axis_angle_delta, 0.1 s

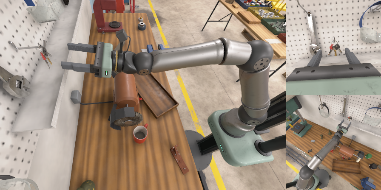R 827 -123 533, 98 -4 17, -4 -100 0, 72. Camera 675 210 802, -13 -54 -83, -99 14 7

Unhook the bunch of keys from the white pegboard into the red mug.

position: 2.4 -0.5 0.0; rotation: 0.75 -0.57 -0.32 0.1
